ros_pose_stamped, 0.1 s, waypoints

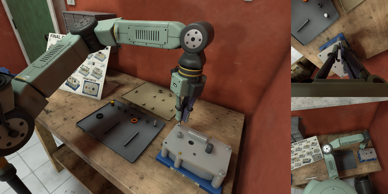R 699 -93 121, 0 0 -100, 99 -12 0, 6. Base. Camera 410 -372 432, 40 74 -54, 89 -46 4
pose: {position: {x: 0.6994, y: -0.0931, z: 0.1206}, orientation: {x: 0.747, y: 0.665, z: -0.001, w: 0.002}}
gripper: {position: 0.0063}
base: {forward: 0.0000, left: 0.0000, turn_left: 0.000}

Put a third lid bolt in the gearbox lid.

pose: {position: {x: 0.6991, y: -0.0922, z: 0.1191}, orientation: {x: 0.747, y: 0.665, z: -0.001, w: 0.002}}
gripper: {position: 0.0004}
base: {forward: 0.0001, left: 0.0001, turn_left: -0.001}
